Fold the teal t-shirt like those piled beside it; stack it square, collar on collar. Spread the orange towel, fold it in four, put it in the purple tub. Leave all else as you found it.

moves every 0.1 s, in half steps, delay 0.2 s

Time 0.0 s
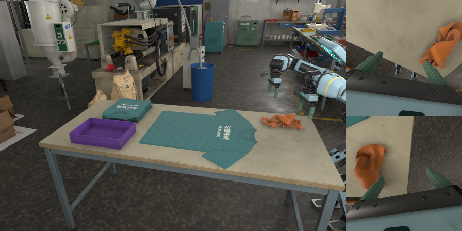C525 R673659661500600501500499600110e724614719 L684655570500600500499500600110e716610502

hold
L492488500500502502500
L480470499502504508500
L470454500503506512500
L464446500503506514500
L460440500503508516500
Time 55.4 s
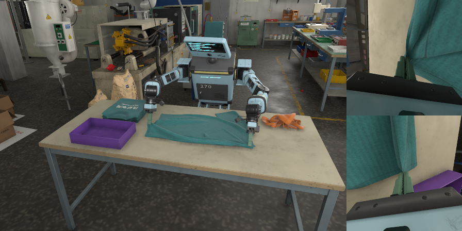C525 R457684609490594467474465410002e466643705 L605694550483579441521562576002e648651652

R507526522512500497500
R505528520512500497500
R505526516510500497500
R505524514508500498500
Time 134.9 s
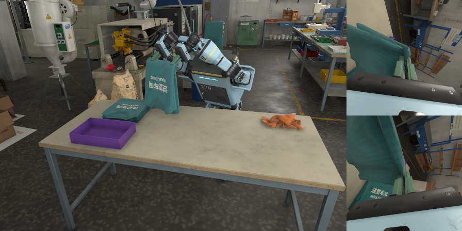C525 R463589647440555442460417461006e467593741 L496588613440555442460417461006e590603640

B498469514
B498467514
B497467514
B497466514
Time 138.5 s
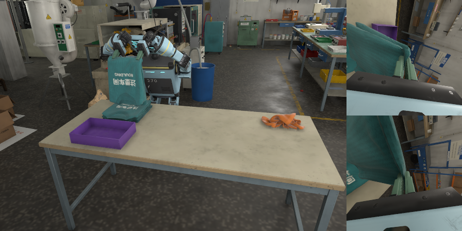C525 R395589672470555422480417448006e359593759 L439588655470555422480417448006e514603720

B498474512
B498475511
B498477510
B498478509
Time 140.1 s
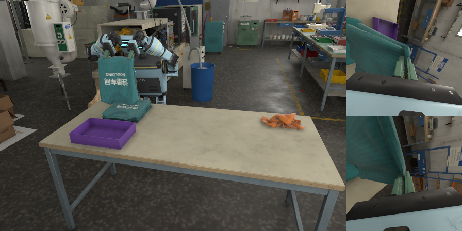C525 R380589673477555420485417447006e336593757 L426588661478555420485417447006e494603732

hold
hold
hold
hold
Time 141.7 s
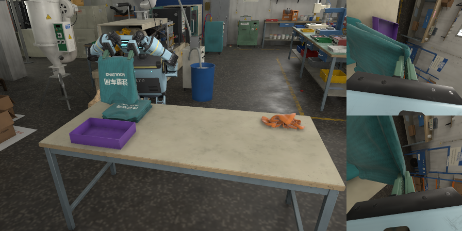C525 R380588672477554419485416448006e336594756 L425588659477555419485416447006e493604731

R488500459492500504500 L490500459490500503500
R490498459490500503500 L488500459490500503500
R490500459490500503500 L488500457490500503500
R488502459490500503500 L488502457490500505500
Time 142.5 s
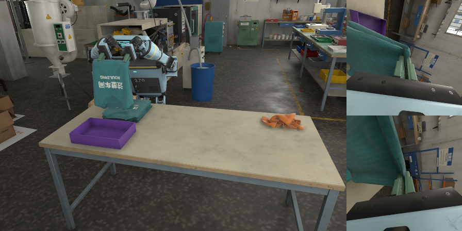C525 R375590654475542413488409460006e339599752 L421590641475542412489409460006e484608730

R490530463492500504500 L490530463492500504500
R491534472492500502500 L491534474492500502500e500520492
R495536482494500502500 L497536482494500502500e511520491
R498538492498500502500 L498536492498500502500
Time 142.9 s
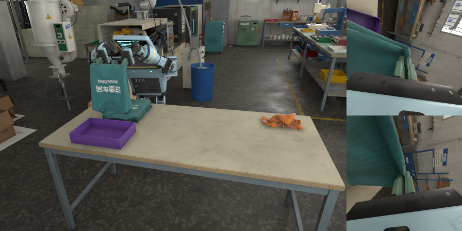C525 R373596646474536410490407465006e339603750 L418596633475536410490407465006e482612729

R500538500502500500500 L500538498502500500500
R500534502 L500534502504500500500
R498532500502500498500 L500532500504500500500
R500520500 L500520500
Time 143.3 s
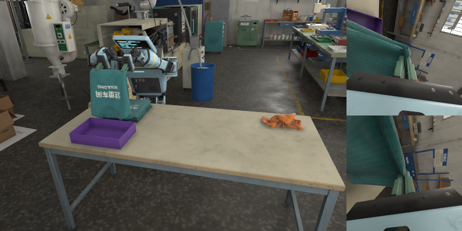C525 R373605645474536410490407465006e337607749 L418605632474537411490407464006e484616728

hold
hold
hold
L500500500
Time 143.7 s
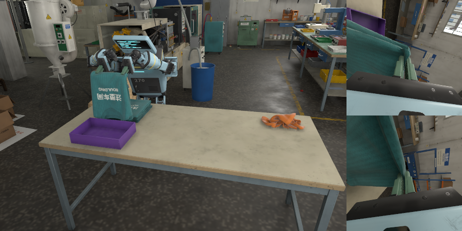C525 R373606645475537411489407465006e336608749 L418606632474537411490407464006e485618727

hold
hold
hold
hold
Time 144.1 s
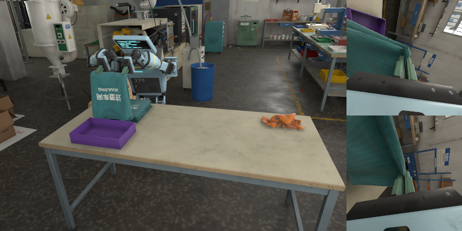C525 R373606645475537411489407464006e336608749 L418606632474537411490407464006e485618727

hold
hold
hold
hold
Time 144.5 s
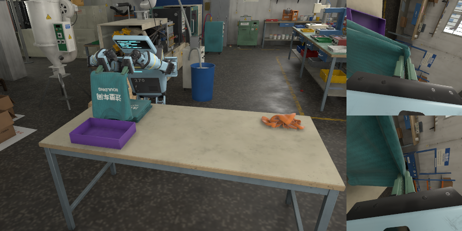C525 R373606645475537411489407464006e336608749 L418606632474537411490407464006e485618727

hold
hold
hold
hold
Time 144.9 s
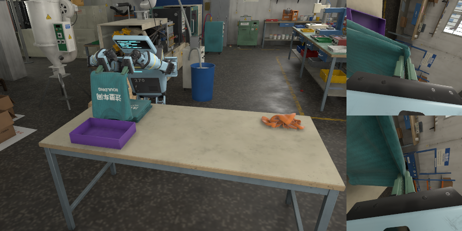C525 R373606645475537411489407464006e336608749 L418606632474537411490407464006e485618727

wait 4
R503502514504500500500 L505502514504500498500
R507504526508498498500 L509504526508500498500
R510504535510498499500 L510504535508500498500
R510508537512500499500 L512508537510498497500
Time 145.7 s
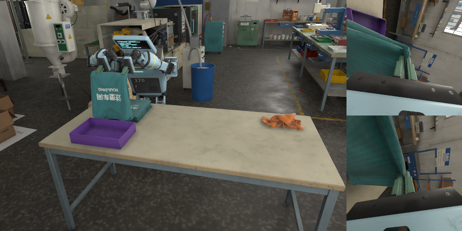C525 R373607647475539411489408462006e335608749 L419607634475540412489408462006e487618727

R510510537512500499500e491488510 L512510537510498497500e524492501
R510512537510500497500 L512512537510500497500
R512516539510500497500 L512516539510500497500
R512522541510500499500 L512522539510500499500
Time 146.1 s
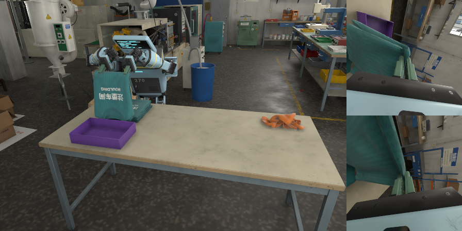C525 R376609656476548415487412454006e333606751 L421609643476547415487412455006e492617727

R510526539510500499500 L510526539510500499500
R510528539510500497500 L512528539512500497500
R512528541510500497500 L512528541510500497500
R512528541510500499500 L514528541510500499500
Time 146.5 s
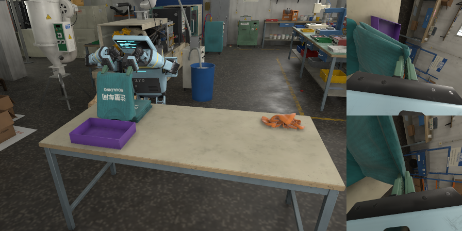C525 R378614664477553419486415449006e330607752 L423614651477553418485415449006e498619726

R512532541510500499500e490500505 L512532541510500497500e524506501
R512534541510500499500 L512534539510500497500
R512532541510500499500 L512534541510500497500
R512534539510500497500 L512534539510500499500
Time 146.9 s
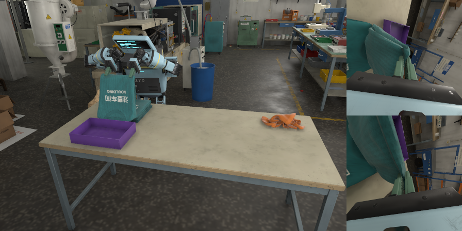C525 R381621674478560423484420442006e328607754 L426621661478560423483420443006e503622726

R510536537510500497500 L512534539510500499500
R510536537510500499500 L512536537510498497500
R512534537510500499500 L510536537510498497500
R510534537508500496500 L510534537510500497500
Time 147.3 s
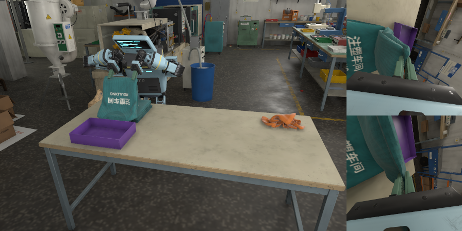C525 R383628681479565427483424437006e326610754 L429628668479565427482424438006e507625726

R510534537508500496500 L512534537508500498500e516512501
R510534537510500499500e494504502 L510534537508500498500e518508501
R510534535510500499500e496500502 L510534533508500496500
R510530531508500498500 L510530531508500498500
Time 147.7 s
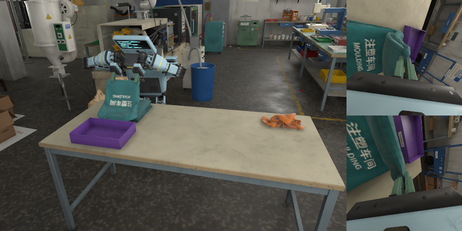C525 R385637690481571432481429432006e325612754 L431637678481570431481429432006e511628726

R508534530508500498500 L508534530510500499500
R509530528506500498500 L508530530508500498500
R509530528508500498500 L509528528506500496500
R507528526508500498500 L507528526508500496500
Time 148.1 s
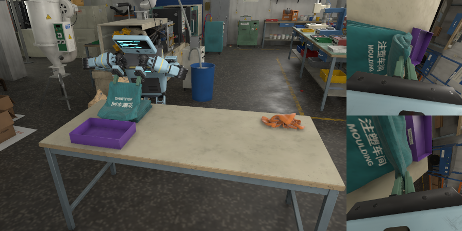C525 R387642696482574435480433429006e324614754 L433642683482574435480433429006e514632727

R507526522506500498500 L507526522508500498500
R507524520506500498500 L505522520506500498500
R503514512 L503514512
hold
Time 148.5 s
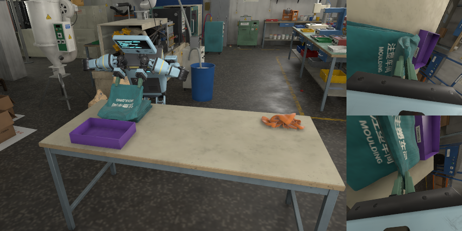C525 R389648702482577439479436426006e324616753 L434648689483577439479436426006e515634727

L502500500
hold
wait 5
R503508510502500498500 L501508510502500500500
R505516518504500498500 L505516518504500500500
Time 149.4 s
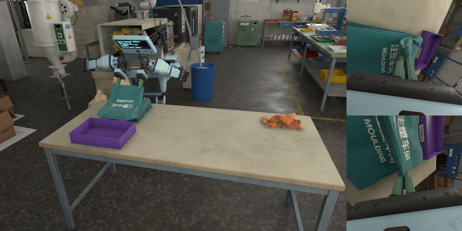C525 R389649703483578440479437425006e324616753 L435649690483578439478437425006e515635727

R507522522504500498500 L507522522506500498500
R509524524506500498500 L507524524506500498500e512504503
R509526526506500498500 L507526526506500498500e510506503
R509526528506500498500 L509526528506500498500
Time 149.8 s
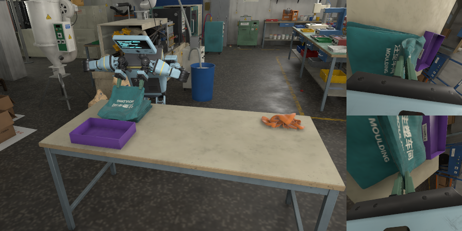C525 R390653707484579442478439424006e324618752 L436653694484579442478439424006e517636727

R508528530506500498500 L508530530508500498500
R508530530506500498500e500506498 L510530531508500498500
R509532528506500498500 L511530529506500498500
R508530530506498498500 L509530528506500498500
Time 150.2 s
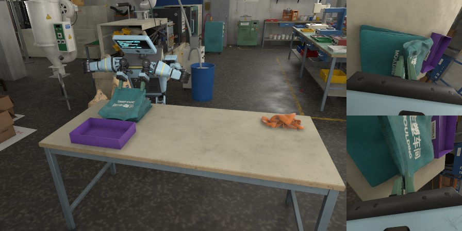C525 R392659713485582445478443421006e324620752 L437659700484582445478443421006e519640728

R509530528506500498500 L507530528506500498500
R509530526506500498500 L507530528506500498500
R509528526506500498500 L509528526506500498500
R507526524506500498500 L509526524506500498500e506508504
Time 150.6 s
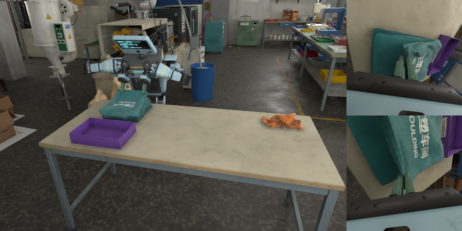C525 R394666719486584448477446419006e325623751 L439666706485584449477446419006e520644728

R507524520506500498500 L507524520506500498500e504506504
R505520518 L505520518e504508502
R503514512 L503512512
R500504504502500500500 L502504504502500500500
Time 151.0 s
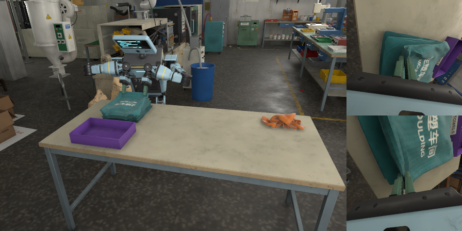C525 R395671724487586451476450417006e325625750 L441671711486586452476450417006e521646729

hold
L500500500
hold
hold
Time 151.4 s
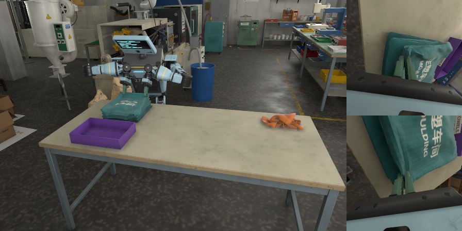C525 R395672725487587452476450417006e325626749 L441672712486587452476450417006e522646729

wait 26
R502508504 L502506504502500498500
R504514508502500498500 L502514508
R503518510504500498500 L501520512504500498500
R503520512504500500500 L503520512
R503520512504500500500 L503518510504498498500
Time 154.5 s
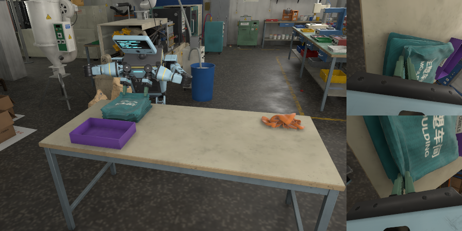C525 R396675727487587453476451416006e326627749 L441675714487588454476452416006e522647729

R503518510 L504518508
L502512506
R502504502
hold
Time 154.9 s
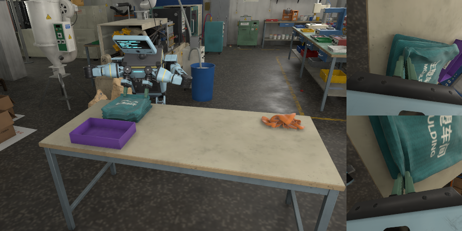C525 R396678728487588454476452415006e326629748 L442678715488588454476453415006e522649730

hold
R502500506504500498523 L504504508504502500523
R501498510506500498532 L505502512506502500532
R503492512506498498500 L505496514506502498500
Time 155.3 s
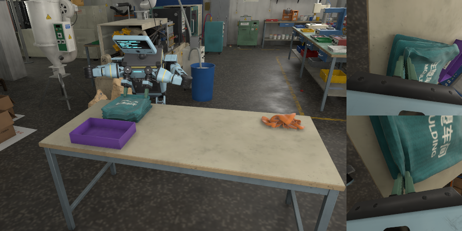C525 R396678728487588454476452416006e326629748 L442678715487588454476452415006e522649730

R503484510506500498522 L503484510504500498520
R503480510504500498500e502474502 L501480510504500498500
R502480508504500498503e500470504 L502480508506500498503
R502480508506500498500e498478506 L502480506506500498500e498490498
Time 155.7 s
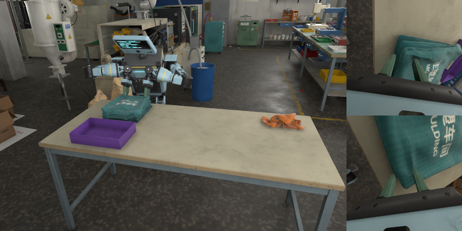C525 R397676731488590458475456413045e326626749 L443676718488590457475456414045e522648729

R502480506 L502478506504500498503e496482496
R502482504504500500500 L502480506504500498500
R502478502504500498505 L502478504504500498500
R500478502504500498500 L500480502504500498500e498480498
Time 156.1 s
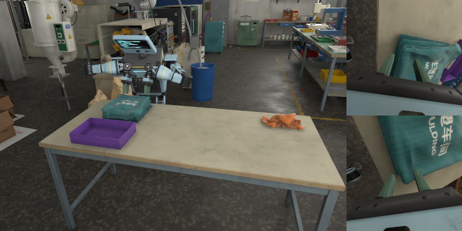C525 R397672733489591461475459412048e326623749 L443672720489591461475459412051e521645729

R500480504504500498500 L500480502504500498504e502474498
R500482502504500500500 L500482502504500500500e504470500
R500486502504500500500 L502486502e504472502
L502492500502500500500
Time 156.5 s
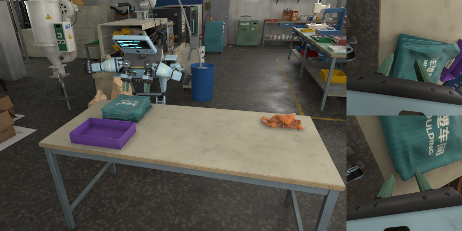C525 R398667733490593464475462411053e326621750 L443667720489593464474462411055e521639728

R500496500
hold
hold
R492490498502506498505 L498486494502508496504e500478500
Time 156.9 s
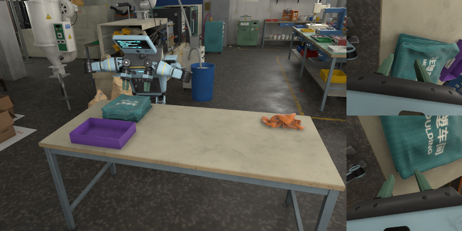C525 R398665733490593465475464410053e326620750 L443666721489593465474464411055e521638729

R482478495504512494510e481480519 L495472490502518492508e500454502
R476470495506516492500e475476525 L495466488505524490500e500446506
R474468495506516492504 L493464486505526490505
R472468493506518492500 L493462484505526490500e490458501
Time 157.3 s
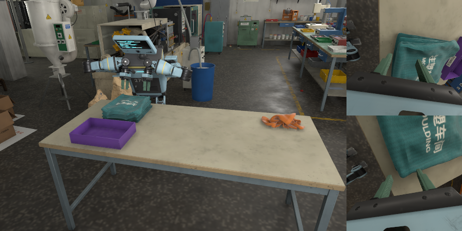C525 R395662732491594468468466411063e323617753 L443662719490594467465466413063e521630729

R471466488506518492506 L493462484507526488505e492450506
R471466488508520492500 L493462484507528488500e488460503
R469468488508520492504 L491460484507532488504e482462503
R469468486508520492500 L491460482507532488500e480456505
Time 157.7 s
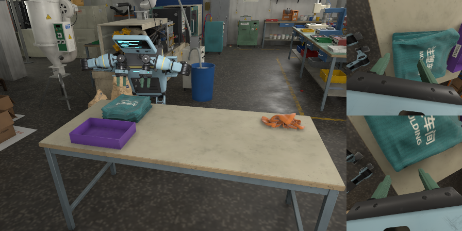C525 R389655731492596474455473415073e318615758 L441653715492596474446474420073e519621730

R467470486508520492500 L489462481505532488500e484456507
R465472484508518492500 L487462481505534490500e480466505
R463474482506516494500e485486521 L485462481504536492500
R465474480506514496500e491474522 L483464481504536494500
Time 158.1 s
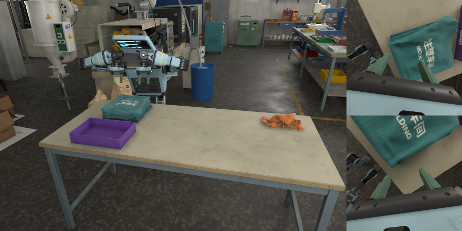C525 R381647727495598482439483422077e314614762 L439644711494598481424484438077e514612731

R465474480508514496500e491482518 L481466483504536494500e470476502
R465476480508514496500 L479468485504534494500e470468506
R463478480508514498500 L477466485504534494500e464474504
R465478478506514498500 L475468487504534494500e460482502
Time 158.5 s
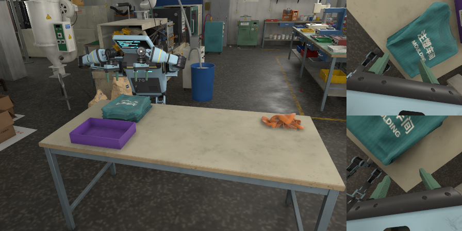C525 R374642723496599488432488428077e311611765 L435637708495599486410489457077e508607731

R467480478506512496500 L475470487504534494500
R467484478506512496500 L475474487504532494500
R467486478506512496500 L475476489504530494500
R471486478506512498500 L475478489504528496500e461480510
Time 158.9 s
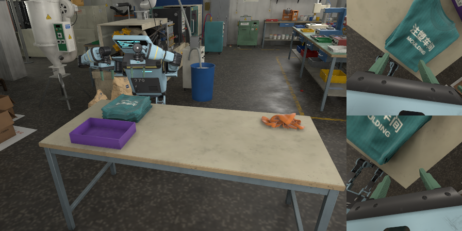C525 R367637719498600493425494434077e311611766 L430630704496600491402494481077e498604732

R473488479506512498500 L474480491502528496500e461472514
R475490481504510498500 L478482491502524496500e461480512
R477492483504508498500 L480486493502520496500
R487496489 L488492495502512498500
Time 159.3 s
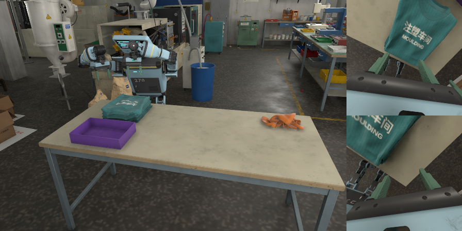C525 R360635714499600498419498441077e311610766 L424625702498600495400498503077e489599734

hold
hold
L500500500
hold
